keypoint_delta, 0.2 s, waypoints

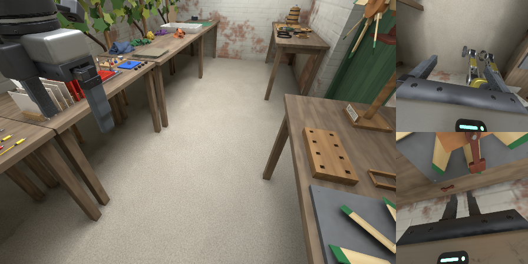R 622 350 18, 46 85 -24, 39 5 92, 23. L -197 160 237, 0 100 0, 94 0 -34, 110. Base. Camera 536, 0 63 77, 100 0 0

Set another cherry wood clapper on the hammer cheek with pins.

R542519472446512486466518489 L500500500 B500500500
